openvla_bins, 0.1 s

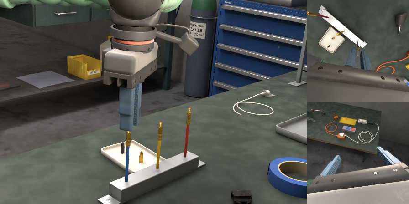R -860 -159 471, 60 78 -18, -37 8 -92, 110. L -39 29 732, -6 94 35, -32 31 -90, 16. Camera 1220, 6 -94 -34

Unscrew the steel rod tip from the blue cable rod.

128 128 128 128 128 128 255 128 128 127 124 167 143 37
